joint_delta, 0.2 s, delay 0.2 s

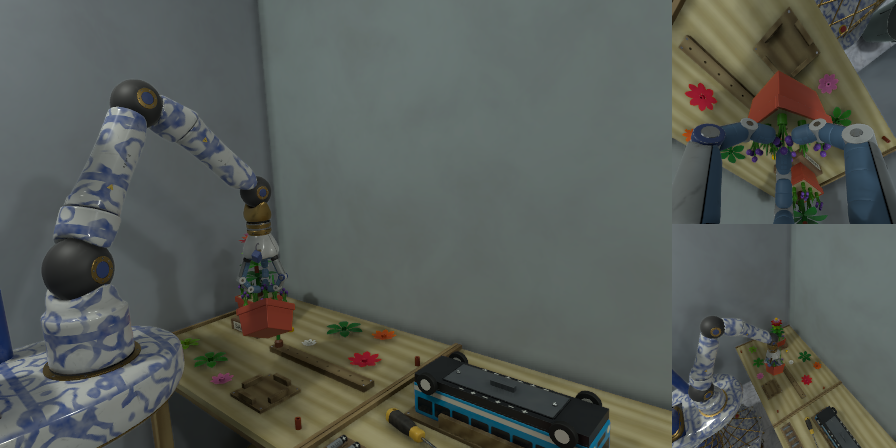R joints -26 27 -24 111 18 44 -116, 486 57 226, 1 3 -100, -31 95 2, 21, tips 0 -19 132, 15 9 132, -16 9 132. Torso joints 577. Base. Camera -190 -902 599, 69 70 -18, 70 -71 -6

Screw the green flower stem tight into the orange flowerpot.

R477589524301482610551483t500505498i495497497m506497497 B500500500
